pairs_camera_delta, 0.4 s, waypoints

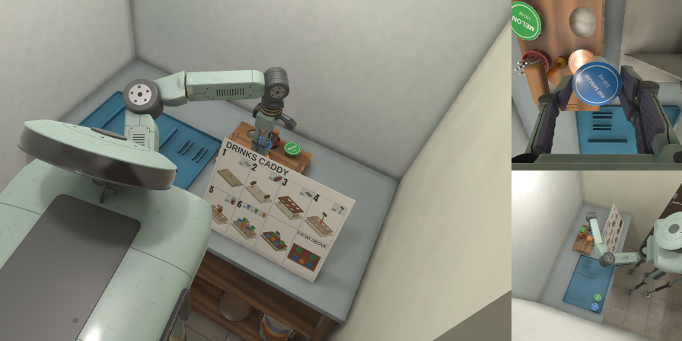R 24 -90 1372, -13 60 79, -46 67 -59, 58. Base. Camera 1219, 13 -60 -79

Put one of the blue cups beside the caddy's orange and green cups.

position x=+67 y=+38 z=+40 rotation rx=+0.1 ry=+0.3 rz=-0.1 grip=-2 | base forward=+0 left=+0 turn_left=+0.0
